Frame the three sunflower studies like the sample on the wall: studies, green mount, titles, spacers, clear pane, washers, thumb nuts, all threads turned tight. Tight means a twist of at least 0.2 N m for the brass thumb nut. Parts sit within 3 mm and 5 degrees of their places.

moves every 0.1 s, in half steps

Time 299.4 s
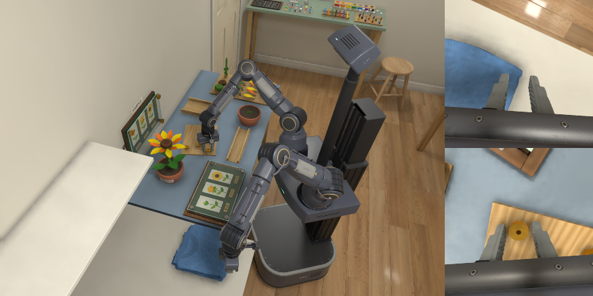C545 R491827565500600500405500469036e540724607 L515800387500600500500500400028e553709448

hold
R502496500500500500464
hold
hold
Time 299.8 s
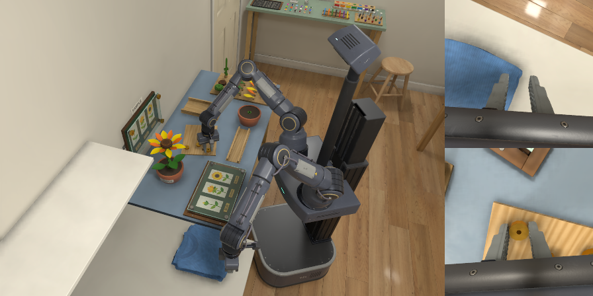C545 R491826565500600500405500469026e540724607 L515800387500600500500500400028e553709448

hold
hold
hold
R502478498
R502456496500498500500
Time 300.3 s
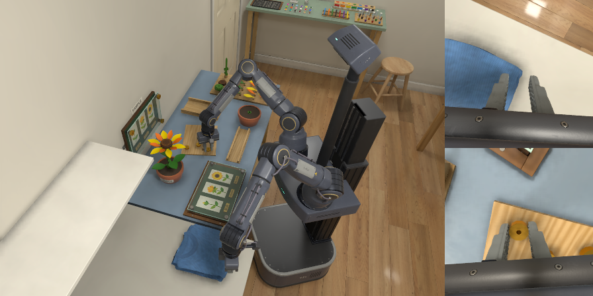C545 R491824564500600500405500469026e541723607 L515800387500600500500500400028e553709448

R504438480500490500500e515474496
R509432461500480500500e509476489
R517448430500466500500
R522474406500454500500
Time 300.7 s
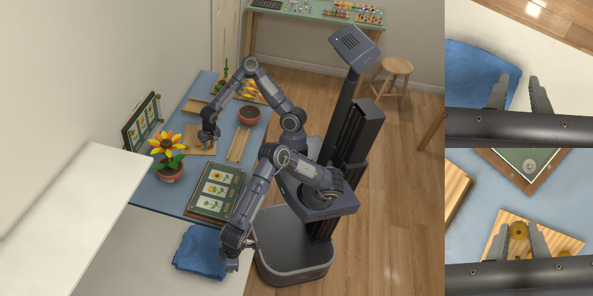C545 R492813557500600500410500456026e543718605 L515800387500600500500500400028e553709448

R523490394500448500500
R523496394500446500500
R525496394498446500500e454524452
R526496390498446500500e450530447
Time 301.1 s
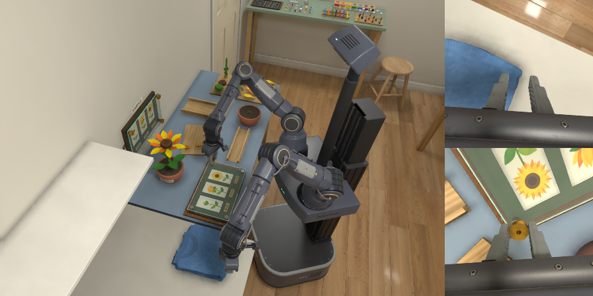C545 R497812532500600500437500422026e534720595 L515800387500600500499500400028e553709448

R523496394500448500500
R523496392500446500500
R523498394500446500500
R523496394498446500500
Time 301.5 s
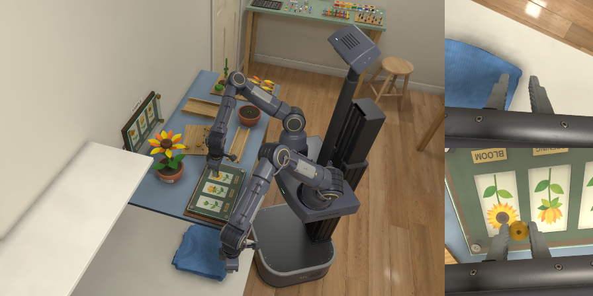C545 R502811509500600500471500404026e525725581 L515800387500600500499500400028e553709448

R523496394498446502500e466530419
R525496392500446502500e470532416
R525496392500446500500
R523496392500446500500
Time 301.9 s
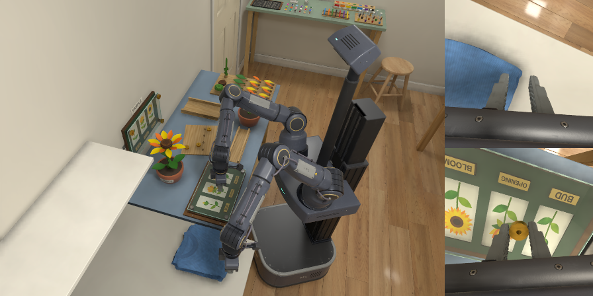C545 R506811487500600500510500401026e519731563 L515800387500600500500500400028e553709448

R523496394498448500500
R523496396498448502500
R523496400498450502500e501530407
R522498406500452500500e507530412
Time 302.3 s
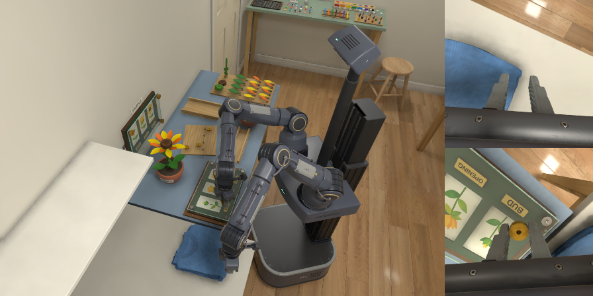C545 R511810464500600500546500411026e518736543 L515800387500600500500500400028e553709448

R517498428500462500500e509524429
R512496451498474502500e508514455
R507498475498486502500
hold
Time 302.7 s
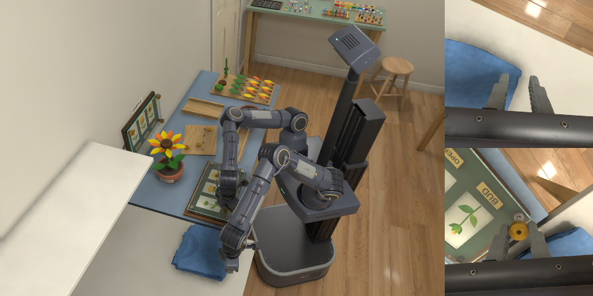C545 R513810455500600500560500420026e520739533 L515800387500600500500500400028e553709448

hold
hold
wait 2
R500496504
hold
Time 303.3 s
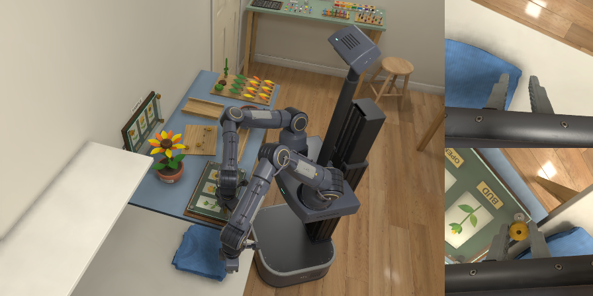C545 R513810455500600500560500420026e520739533 L515800387500600500500500400028e553709448

hold
hold
R502510502
R502522502
R502528502
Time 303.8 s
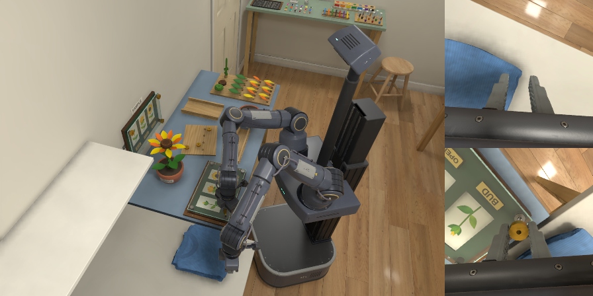C545 R513812455500600500560500420026e519740532 L515800387500600500500500400028e553709448

R502526500500500500500
R502520500
R502514502
R502510502
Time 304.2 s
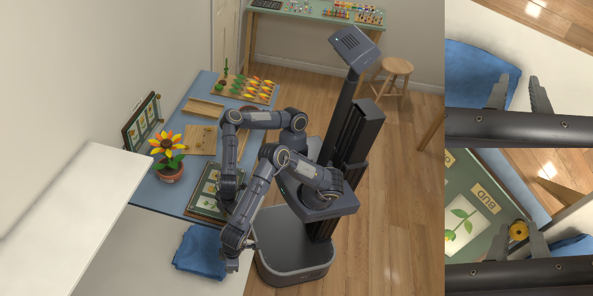C545 R513817455500600500560500420026e519742532 L515800387500600500500500400028e553709448

R502510502
hold
hold
hold
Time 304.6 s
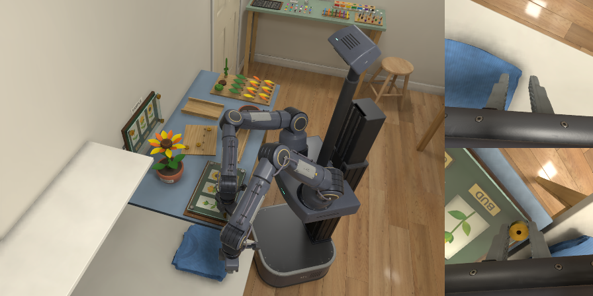C545 R513819455500600500560500420026e519743532 L515800387500600500500500400028e553709448

R502500502500544500500
R502500502500586500500e502494496
R502500502500606500500
R502500502500608500500
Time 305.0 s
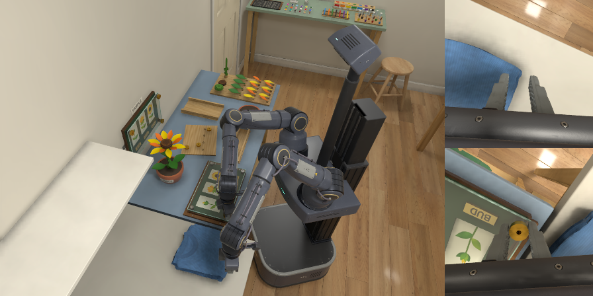C545 R513819455500600500517500401026e519741531 L515800387500600500500500400028e553709448

R502500502500610500500e505490495
R502500502500608500500
R502500502500610500500
R502498502500608500500
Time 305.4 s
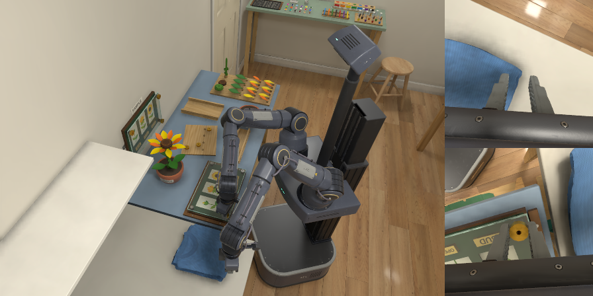C545 R513819455500600500441500419025e521738530 L515800387500600500500500400028e553709448

R502498502500608500500e507488495
R502498502500608500500
R502498502500610500500
R502498502500608500500
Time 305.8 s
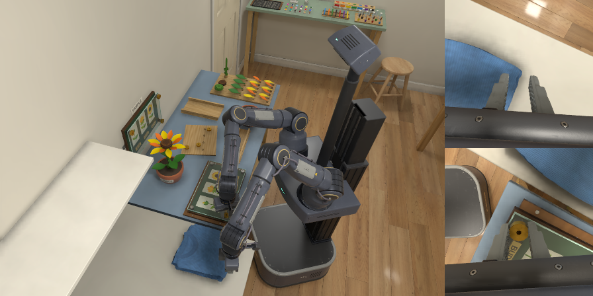C545 R513819455500600500401500484024e523734529 L515800387500600500500500400028e553709448

R502498502500608500500e507488493
R502498502500610500500
R502498502500608500500
R502498502500608500500
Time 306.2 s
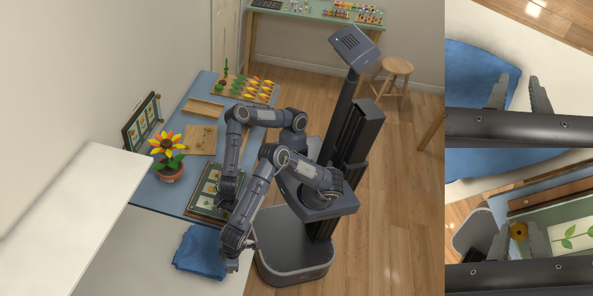C545 R513819455500600500419500559024e525730527 L515800387500600500500500400028e553709448

R502498502500606500500
R502498502500606500500e511486491
R502498502500608500500
R502498502500610500500
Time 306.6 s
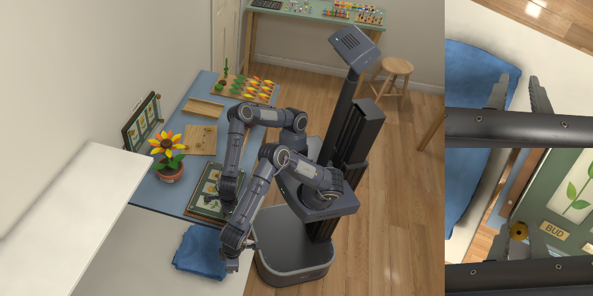C545 R513819455500600500483500599024e528726524 L515800387500600500500500400028e553709448

R502498502500608500500
R502498502500608500500e516484488
R502498502500606500500
R502498502500606500500
